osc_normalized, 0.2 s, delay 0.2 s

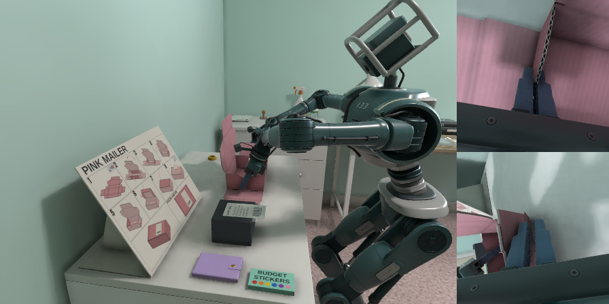R 538 -257 58, 54 67 -51, 0 -61 -79, 8. L 510 60 26, 42 -1 -91, -1 -100 1, 3. Base. Camera 379 1068 483, 17 -94 -30, -98 -18 -1

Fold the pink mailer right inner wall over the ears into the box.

[-0.001, 0.110, 0.062, -0.001, -0.001, 0.006, 0.42, 0.000, 0.000, 0.000, 0.000, 0.000, 0.000, 1.00, 0.000, 0.000, 0.000]
